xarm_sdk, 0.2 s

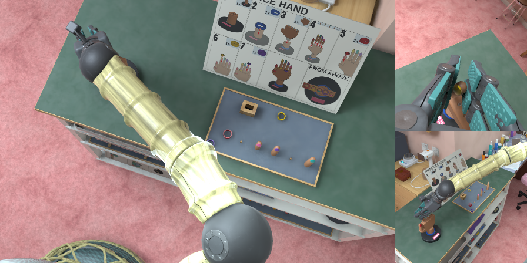R 721 239 241, 38 57 -72, 84 -55 1, 15. Camera 387 -281 1343, 23 14 -96, 51 -86 0
arm.set_servo_cartesian([720.8, 238.5, 241.5, 179.0, -43.6, 57.7])
arm.set_gripper_position(112)

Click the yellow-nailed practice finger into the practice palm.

arm.set_servo_cartesian([721.5, 238.5, 235.5, 179.0, -43.6, 57.7])
arm.set_gripper_position(54)
